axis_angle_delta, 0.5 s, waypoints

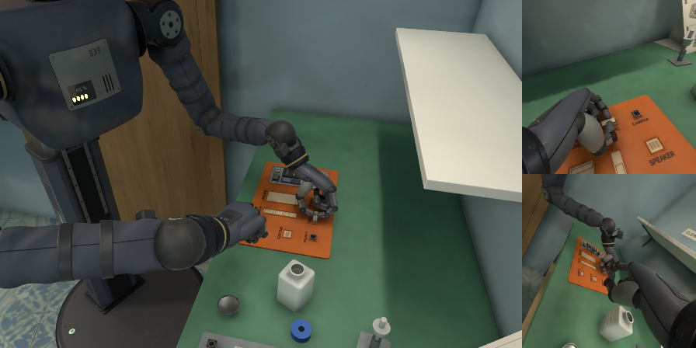R 518 15 118, 5 35 -94, -12 93 34, 0, tips 33 78 95, 29 109 122, 6 40 64, -10 38 59, -22 38 54. L 543 252 12, 25 -40 -88, -89 -45 -5, 0, tips 18 -35 106, 19 -55 108, 7 -43 69, -10 -41 61, -22 -40 55. Camera 848 -370 670, -48 63 -61, 79 62 1

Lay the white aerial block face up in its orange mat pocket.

right position: 0.0 0.1 0.0; rotation: -0.32 -0.89 0.34 0.3; thumb: 0.0 0.0 0.0; index: 0.0 0.0 0.0; middle: 0.0 0.0 0.0; ring: 0.0 0.0 0.0; little: 0.0 0.0 0.0
left position: 0.0 0.0 -0.7; rotation: -0.37 -0.57 0.73 0.7; gripper: 0.0; thumb: 0.0 -0.2 0.0; index: 0.1 0.3 -0.2; middle: 0.0 0.0 0.0; ring: 0.0 0.0 0.0; little: 0.0 0.0 0.0
